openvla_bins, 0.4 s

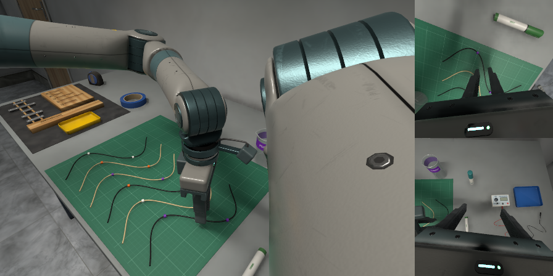R 177 112 327, 40 53 75, 61 46 -65, 102. L -11 167 524, 0 81 58, -21 57 -80, 25. Camera 476, 0 -81 -58

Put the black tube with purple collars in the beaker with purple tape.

128 128 128 128 128 128 203 128 139 135 128 128 128 51
